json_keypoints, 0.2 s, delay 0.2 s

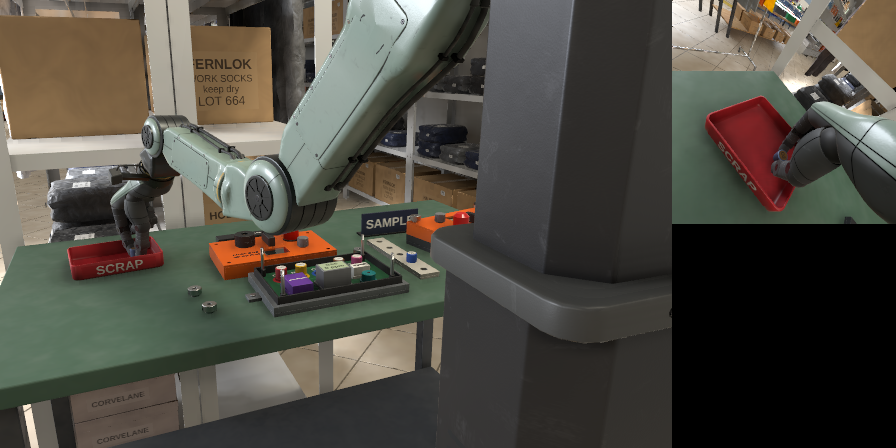R 745 309 24, 0 0 -100, 89 46 0, 6, tips 21 40 149, 21 74 150, 8 55 76, -13 52 67. Base. Camera -326 281 367, 90 -33 -28, -34 -94 0
{"arm": {"points": [744.8, 309.6, 143.9, 733.5, 303.5, 23.9, 756.2, 315.3, 23.9], "thumb": [21.0, 39.7, 148.8], "index": [20.9, 74.1, 150.3], "middle": [8.3, 54.6, 75.5], "ring": [-13.4, 51.5, 67.2]}, "base": [0.0, 0.0, 0.000]}

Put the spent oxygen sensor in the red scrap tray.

{"arm": {"points": [744.7, 309.7, 143.9, 732.0, 302.8, 23.9, 757.7, 316.2, 23.9], "thumb": [21.0, 36.5, 148.8], "index": [20.4, 77.0, 150.3], "middle": [8.3, 54.7, 75.7], "ring": [-13.4, 51.4, 67.2]}}
